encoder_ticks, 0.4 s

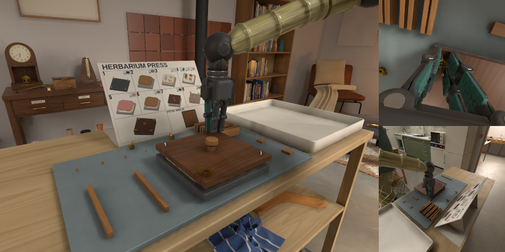R joints 119 55 45 102 102 68 161, 734 -389 908, 0 -1 -100, -84 54 0, 15. Torso joints 639. Base. Camera 539 235 1140, 39 -86 -34, -91 -42 1
3400,2675,2562,3210,3210,2817,3880,15,639,0,0,2048

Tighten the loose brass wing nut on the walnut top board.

3403,2672,2556,3209,3214,2813,3970,14,639,0,0,2048
